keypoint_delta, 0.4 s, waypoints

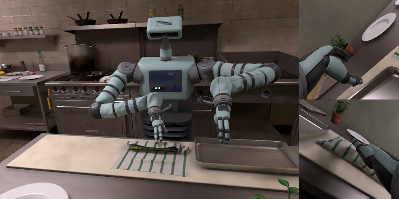R 41 446 763, 24 92 -30, -20 -26 -95, 24, tips 47 88 62, 22 119 84, 4 129 86. L 226 339 577, -6 94 -33, 16 34 93, 60, tips 13 -3 105, 18 -76 105, 3 -76 106. Base. Camera 477, -1 32 95, 100 4 0

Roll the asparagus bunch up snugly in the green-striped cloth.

R501521496t500500500i500501498m500500499 L500500500499498496501501504t500500500i500500501m500501500 B500500500
